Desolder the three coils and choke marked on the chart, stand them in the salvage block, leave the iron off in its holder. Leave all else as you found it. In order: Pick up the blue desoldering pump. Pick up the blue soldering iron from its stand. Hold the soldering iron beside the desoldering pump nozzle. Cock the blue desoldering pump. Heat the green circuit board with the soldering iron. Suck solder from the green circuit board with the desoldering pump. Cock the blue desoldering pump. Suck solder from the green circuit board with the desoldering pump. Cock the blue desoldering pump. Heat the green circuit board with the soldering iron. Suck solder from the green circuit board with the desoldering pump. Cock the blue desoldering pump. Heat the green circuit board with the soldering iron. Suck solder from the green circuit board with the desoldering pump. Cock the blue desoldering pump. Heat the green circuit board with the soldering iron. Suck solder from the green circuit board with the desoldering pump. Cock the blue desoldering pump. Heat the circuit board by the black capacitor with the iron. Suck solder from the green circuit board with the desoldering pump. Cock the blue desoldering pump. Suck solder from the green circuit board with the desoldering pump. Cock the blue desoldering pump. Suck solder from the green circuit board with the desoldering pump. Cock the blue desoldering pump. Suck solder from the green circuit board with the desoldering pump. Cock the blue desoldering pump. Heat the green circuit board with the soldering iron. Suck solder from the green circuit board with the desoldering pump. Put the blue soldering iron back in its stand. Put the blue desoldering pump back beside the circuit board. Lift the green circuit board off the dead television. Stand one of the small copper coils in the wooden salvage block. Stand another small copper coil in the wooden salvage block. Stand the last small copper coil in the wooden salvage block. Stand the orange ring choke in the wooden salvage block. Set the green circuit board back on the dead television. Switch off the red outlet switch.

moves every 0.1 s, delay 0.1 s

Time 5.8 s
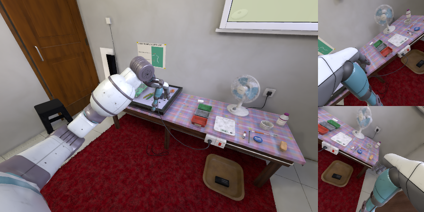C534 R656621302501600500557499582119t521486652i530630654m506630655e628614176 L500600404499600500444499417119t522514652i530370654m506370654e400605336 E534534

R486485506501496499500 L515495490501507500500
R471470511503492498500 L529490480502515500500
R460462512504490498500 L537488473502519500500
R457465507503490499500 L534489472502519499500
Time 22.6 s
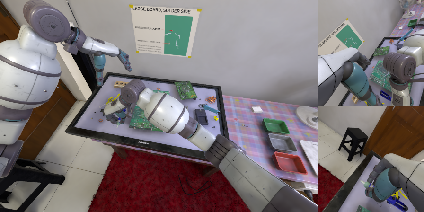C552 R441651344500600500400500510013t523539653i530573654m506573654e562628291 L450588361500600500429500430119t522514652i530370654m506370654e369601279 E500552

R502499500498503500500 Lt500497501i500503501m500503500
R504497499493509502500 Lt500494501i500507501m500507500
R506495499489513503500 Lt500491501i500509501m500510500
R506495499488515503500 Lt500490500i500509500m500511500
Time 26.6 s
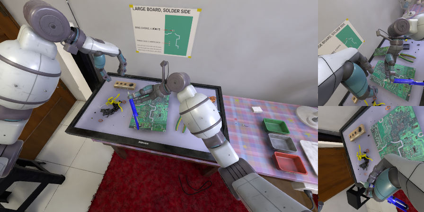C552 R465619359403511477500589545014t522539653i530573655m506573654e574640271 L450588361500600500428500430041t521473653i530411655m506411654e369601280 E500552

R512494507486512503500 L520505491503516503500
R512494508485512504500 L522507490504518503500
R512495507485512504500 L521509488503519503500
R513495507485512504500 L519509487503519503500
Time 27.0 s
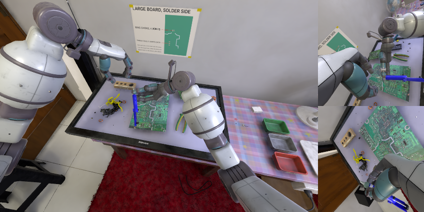C552 R470617363400503493501597526014t522539653i530573655m506573654e573641269 L457590358497600505415500448041t521473653i530411655m506411654e371602282 E500552

R510496505489509503500 L518511486502519502500
R505498503494505501500 L517512485502519501500
L515515483502519501500
R500500500 L513516482501519501500
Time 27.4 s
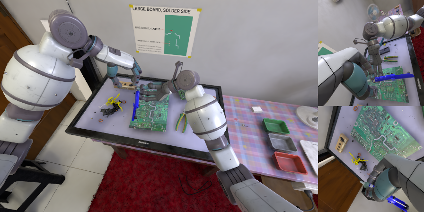C552 R473615366400500504500599513014t522539653i530573655m506573654e572642268 L464594353496599510404499472041t521473653i530411655m506411654e373604282 E500552

L510518480501519500500
L509520478500519499500
L506518481500515498500
L503509490
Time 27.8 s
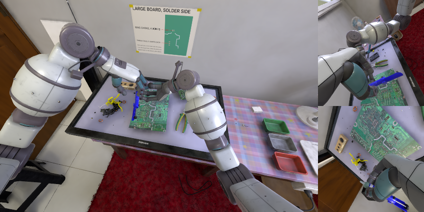C552 R473615366400500504501599513014t522539653i530573655m506573654e572642268 L469602344499599512400499498041t521473653i530411655m506411654e373608278 E500552

hold
L500500500499500500500
hold
L500502500t500499500i500502500m500502500
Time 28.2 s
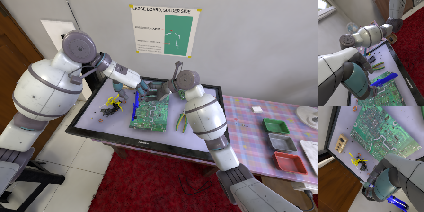C552 R473615366400500504501599513014t522539653i530573655m506573654e572642268 L469603343500599512400500502041t521473653i530411655m506411654e373608278 E500552

L501511502499499500500t500495500i500505500m500504500
L502521503499497500500t501493499i500505499m500502499
L503526504499497500500t501500500i500501500m500501500
L502524504500497500500t500501500i501500500
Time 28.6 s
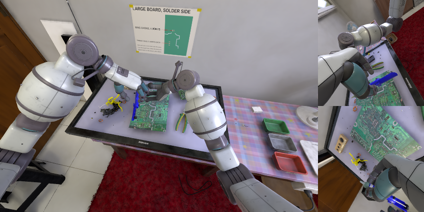C552 R473615366400500504501599513014t522539653i530573655m506573654e572642268 L470608344500599511400500500032t522468653i530416654m506414654e374610276 E500552

L502519503t500492499i500506499m500503500
Rt502521494i499487495 L501514502t500500501i500501500m500501500
Lt500498500i500501500m500501500
Rt502522492i500486494m501491496 L500503500t500503501i500497501
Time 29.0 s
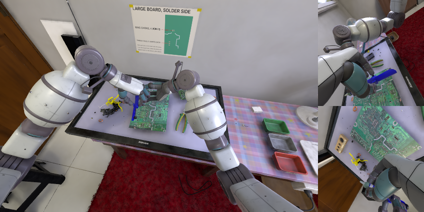C552 R473615366400500504501599513014t522539654i529573655m506574654e572642268 L470616345500599511400500498029t522466653i530418654m506416654e374613273 E500552

Rt503525491i500485494m501490496 L500500500500500500500
Rt503528490i500483493m501490495
Rt502521493i499487495m500492496 Lt500501500
Lt500495500i500504500m500503500
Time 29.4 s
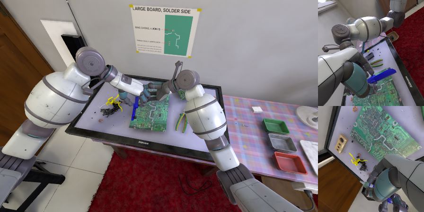C552 R473615366400500504501599513013t523539653i530573654m506573654e572642268 L470616345500599511400500498032t521468654i530416655m506416654e374613273 E500552

Rm500492497 Lt500494500i500506500m500504500
Lt500494500i500506500m500504500
Rt502523492i500485494m501491496 Lt500500499i500501499m500504500
Rt502526491i500483493m501490495 Lt500500499i500500499m500504500
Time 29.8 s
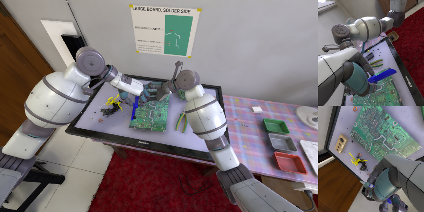C552 R473615366400500504501599513014t523539653i529573654m506574654e572642268 L470616345500599511400500498024t521465654i530420655m506420654e374613273 E500552

Rt503529490i500482493m501489495 Lm500505500
Rt502523493i500486495m500491497 Lm500505500
Rt501520494i500487496m500492497 Lt500498500i500501500m500499500
Lt501493499i500504499m500500499
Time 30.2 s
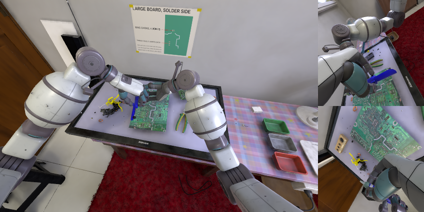C552 R473615366400500504501599513013t523539653i530573654m506573655e572642268 L470616345500599511400500498024t521466653i530419654m506424655e374613273 E500552

Ri499487495 Lt501489498i500506499m500501499
Li500507498m500503498
Lt500490497i500507498m500505498
hold
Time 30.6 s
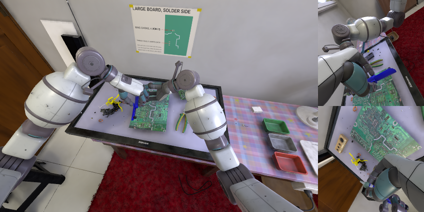C552 R473615366400500504501599513014t523539653i529573654m506573655e572642268 L470616345500599511400500498021t522463653i530421654m506423654e374613273 E500552

hold
Rt501511497i500493498m500496498
Rt500499500i500499500m500499500
Ri500501500m500501500
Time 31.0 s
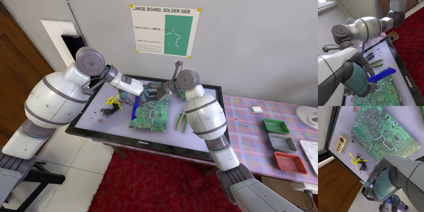C552 R473615366400500504501599513014t523538654i529573655m506574655e572642268 L470616345500599511400500498020t522463653i530421654m506423654e374613273 E500552

hold
Rt500500499i500501500m500501500
Rt500499500i500501500m500501500
Rt500496500i500505500m500506500
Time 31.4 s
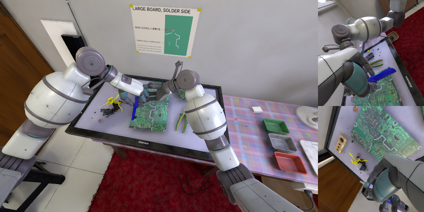C552 R473615366400500504501599513018t523536653i529575655m506575655e572642268 L470616345500599511400500498020t522463653i530421654m506423654e374613273 E500552

Rt499493500i500509500m500509500
Rt499491500i500511500m500511500
Rt499492500i500511500m500510500
Rt500496500
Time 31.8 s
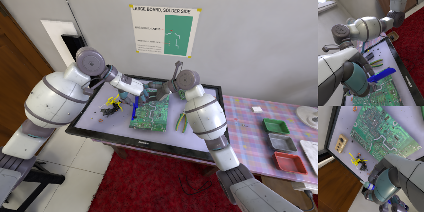C552 R473615366400500504501599513034t522530653i529584655m506584655e572642268 L470616345500599511400500498020t522463653i530421654m506423654e374613273 E500552

Rt500498500
Ri501501500
hold
hold
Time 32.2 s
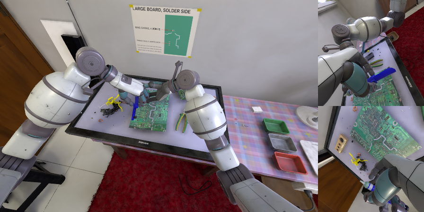C552 R473615366400500504501599513044t521525653i530591655m506590655e572642268 L470616345500599511400500498020t522463653i530421654m506423654e374613273 E500552

hold
R508500499
R523500499
R538500499
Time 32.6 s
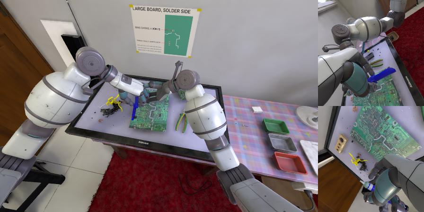C552 R475615365400500504501599513045t521525653i530591655m506590655e575642267 L470616345500599511400500498020t522463653i530421654m506423654e374613273 E500552

R545500498
R536500498503497500500
R518502497507491498500
R503503497510486497500
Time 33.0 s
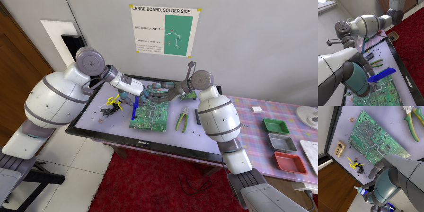C552 R490615365400500501501599515045t521525653i530591655m506590655e584640264 L470616345500599511400500498020t522463653i530421654m506423654e374613273 E500552

R498503497512484496500
R500503497512484496500
R502504496512485496500
R504505496511485497500
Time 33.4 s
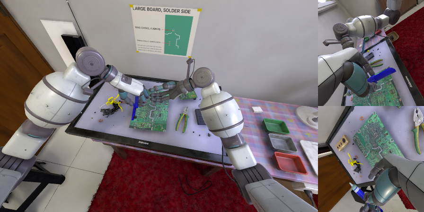C552 R490617362402507480501595531045t521525653i530591655m506590655e587637269 L470616345500599511400500498020t522463653i530421654m506423654e374613273 E500552

R504505496511484497500
R505505496512484498500
R506505497512484498500
R508506496511484498500
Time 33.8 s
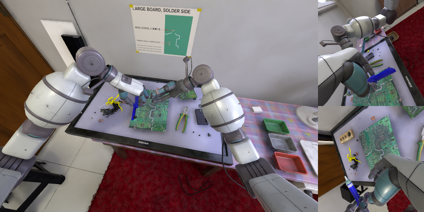C552 R492619360408515464497590544045t521525653i530591655m506590655e590634272 L470616345500599511400500498020t522463653i530421654m506423654e374613273 E500552

R510505497511484498500
R511505497511484498500
R513506498511484498500
R514507498511484499500
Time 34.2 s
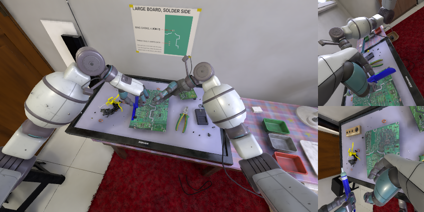C552 R497622358420525445487581557045t521525653i530591655m506590655e594630276 L470616345500599511400500498020t522463653i530421654m506423654e374613273 E500552

R516505499511484500500
R517506499511484500500
R519505499511484500500
R520505499511483500500
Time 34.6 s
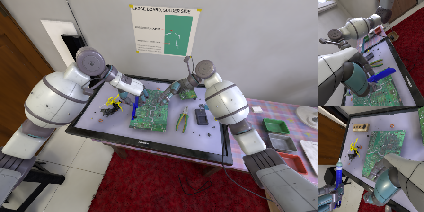C552 R504625357434535433473572564045t521525653i530591655m506590655e597626279 L470616345500599511400500498020t522463653i530421654m506423654e374613273 E500552

R521505500511483500500
R523506500510483501500
R525505501510484501500
R526504502510484501500
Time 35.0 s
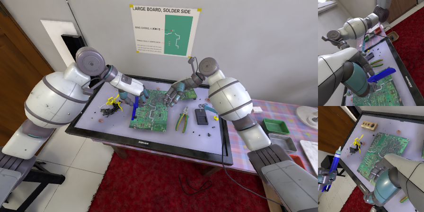C552 R514628356451545425457562566045t521525653i530591655m506590655e601622281 L470616345500599511400500498020t522463653i530421654m506423654e374613273 E500552

R527504502510483502500
R529503502510483502500e515485506
R531503503511483502500e523479506
R532503504511484503500e522479506
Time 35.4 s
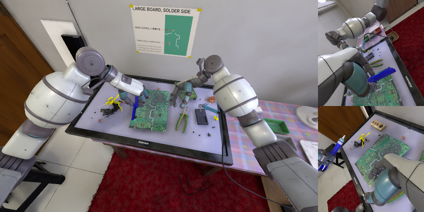C552 R526629357468555423441551562045t521525653i530591655m506590655e607616283 L470616345500599511400500498020t522463653i530421654m506423654e374613273 E500552

R533503504510484504500
R534502504510484504500e516484503
R535501505510484504500e521479504
R538499506510484504500e520479504
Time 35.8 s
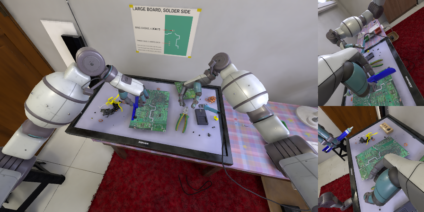C552 R540631359482565426425539553045t521525653i530591655m506590655e615609285 L470616345500599511400500498020t522463653i530421654m506423654e374613273 E500552

R539500506510484505500
R539498506511484505500e515484501
R539498505511484505500e520478500
R541497506511485505500e520479499
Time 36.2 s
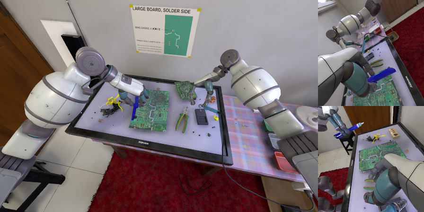C552 R556631361493575434412527539045t521525653i530591655m506590655e622602285 L470616345500599511400500498020t522463653i530421654m506423654e374613273 E500552

R542497506511485506500
R533498505509488505500
R517498503
hold
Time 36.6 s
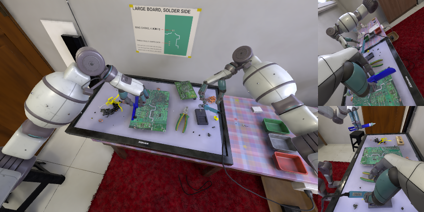C552 R571630364498583444405515526045t521525653i530591655m506590655e626598284 L470616345500599511400500498020t522463653i530421654m506423654e374613273 E500552

hold
hold
hold
R501503499500495505500t500504500i500496500m500496500e501496502
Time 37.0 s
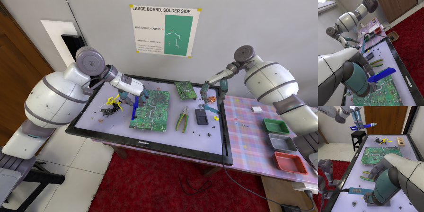C552 R571630364499583444405516525045t521525653i530591655m506590655e626598284 L470616345500599511400500498020t522463653i530421654m506423654e374613273 E500552

R502506498500490510500t500507499i500495499m500497499e501492505
R503508498500487513500t500502500i500498500m500498500e500490507
R503507499500487513500t500503500i500498500m500498500e498491509
R503507498500488513500t501509498i499494499m500496499e497492510
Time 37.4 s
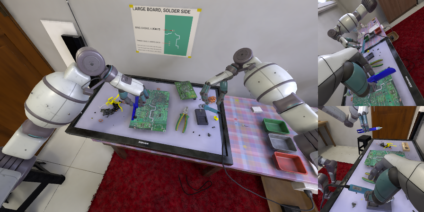C552 R571633363495582444401502512037t522530653i530587655m506587655e626595287 L470616345500599511400500498020t522463653i530421654m506423654e374613273 E500552

R502507497500488512500t500499500i499500500m500499500e496493509
R502510495500491509500i500502500m500501500e497498505
R500513493500495505500t499495501
R499515491
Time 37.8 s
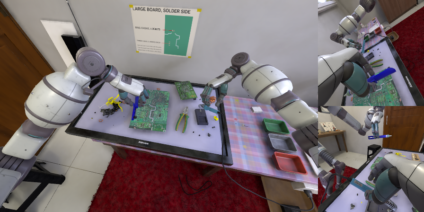C552 R572636362491581443401488498035t521530653i530586654m506586654e625594289 L470616345500599511400500498020t522463653i530421654m506423654e374613273 E500552

R499513490
R499510493
R500504497
hold
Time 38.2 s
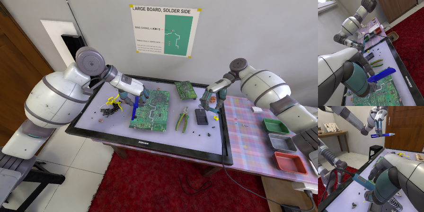C552 R572641358491581442401487497036t521529653i530587654m506586654e626596287 L470616345500599511400500498020t522463653i530421654m506423654e374613273 E500552

hold
Rt500504500i500498500m500497500 Lt499491498i499505499m500506498
Rt500506500i500496500m500495500
hold
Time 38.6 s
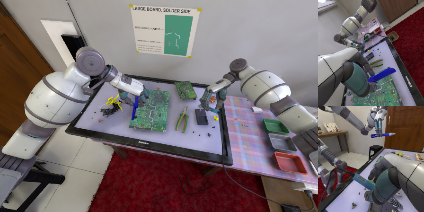C552 R572641358491581442401487497033t521531653i530585654m506585654e626596287 L470616345500599511400500498020t521463653i530421654m506424654e374613273 E500552

Rt500504500i500496500m500495500
Rt500504500i500496500m500495500
Rt500504500i500496500m500495500
Rt500504500i500496500m500495500
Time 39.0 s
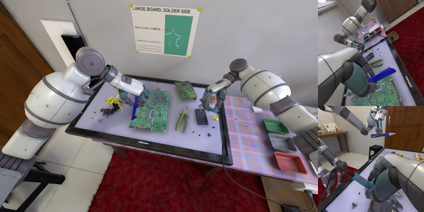C552 R572641358491581442401487497021t522537653i530580654m506578654e626596287 L470616345500599511400500498020t521463653i529421654m506424654e374613273 E500552

Rt500504500i500496500m500495500
Rt500499500i500496500m500500499
Ri500496500m500501499
Ri500498500
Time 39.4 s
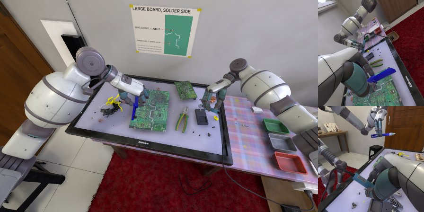C552 R572640358491581443401487497017t522538654i530576655m506576654e626596287 L470616345500599511400500498020t521463653i529421654m506424654e374613273 E500552

Rt501514497i500495498m500495499
Rt502525492i500488495m500491497
Rt503533487i499482492m501489496
Rt503531488
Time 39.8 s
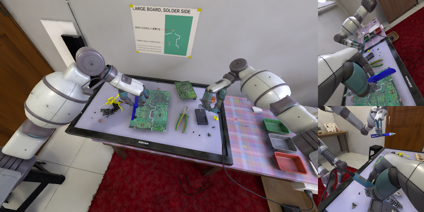C552 R572641358491581442401487497013t522541653i530575654m506575654e626596287 L470616345500599511400500498020t521463653i529421654m506424654e374613273 E500552

Rt503529489i499481493
Ri500481493
hold
hold
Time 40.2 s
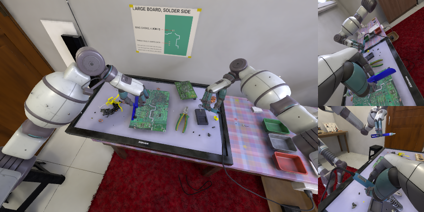C552 R572641358491581443401487497013t522541653i529575654m506575654e626596287 L470616345500599511400500498020t521463653i529421654m506424654e374613273 E500552

R501490490
R503480479
R505473473
R505473472
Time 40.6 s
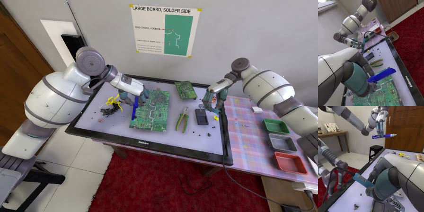C552 R573636353492582443401488497013t522541653i529575654m506575654e632594281 L470616345500599511400500498020t521463653i529421654m506424654e374613273 E500552

R504473473499500501500e522490480
R504473474e522488480
R504473474e521487481
R504475475
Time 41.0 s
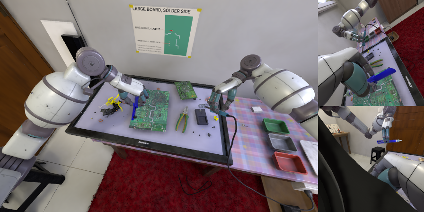C552 R574625343492582443401487497013t522541653i529574654m506575654e641590272 L470616345500599511400500498020t521463653i529421654m506424654e374613273 E500552

R502484483
R501493493
hold
hold
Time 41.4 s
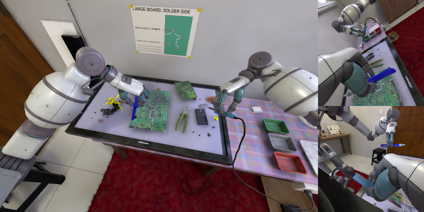C552 R575620337491582443401487497013t522541653i529574654m506575654e644588269 L470616345500599511400500498020t521463653i529421654m506424654e374613273 E500552

hold
B497500500
B486499501
B471498501
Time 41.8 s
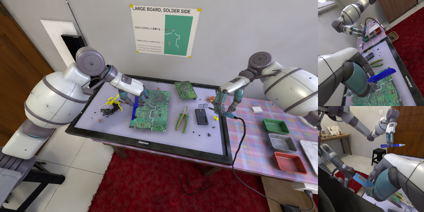C552 R575620337491581442401487497013t522541653i529574654m506575654e644588268 L470616345500599510400500498020t521463653i529421654m506424654e374613272 E500552

B460497502
B460498502
B471498501
hold
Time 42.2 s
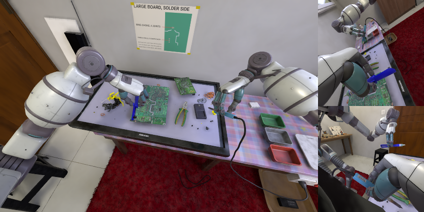C551 R575619338491581443401487497013t522541653i529574654m506575654e644589270 L470615345500599511400500498020t521463653i529421654m506424654e374613274 E500552

Rm500489495
hold
hold
hold
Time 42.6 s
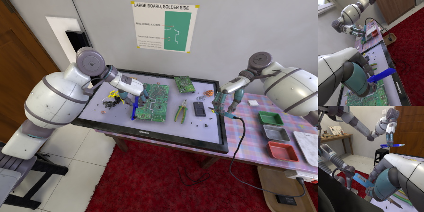C552 R575620337491581442401487497013t522541653i529574654m506575654e644588268 L470616344500599510400500498020t521463653i529421654m506424654e374612272 E500552

hold
hold
hold
hold
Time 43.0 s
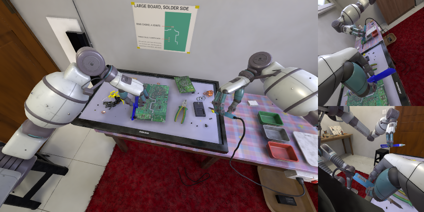C552 R575620337491581442401487497013t522541653i529574654m506575654e644588269 L470616345500599511400500498020t521463653i529421654m506424654e374613273 E500552

hold
hold
hold
hold
